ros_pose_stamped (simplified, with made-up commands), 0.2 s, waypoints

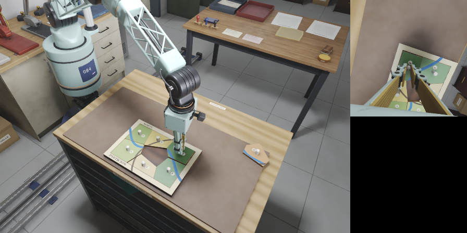R 1016 -251 66, 0 0 -100, 23 -97 0, 14. Base. Camera 1345 -771 882, -39 58 -72, 82 57 1
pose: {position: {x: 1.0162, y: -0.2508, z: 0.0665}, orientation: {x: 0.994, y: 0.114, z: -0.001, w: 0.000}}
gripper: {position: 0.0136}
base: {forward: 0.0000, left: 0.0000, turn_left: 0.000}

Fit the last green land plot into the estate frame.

pose: {position: {x: 1.0186, y: -0.2491, z: 0.0625}, orientation: {x: 0.994, y: 0.114, z: 0.000, w: 0.001}}
gripper: {position: 0.0000}
base: {forward: 0.0000, left: 0.0001, turn_left: 0.000}
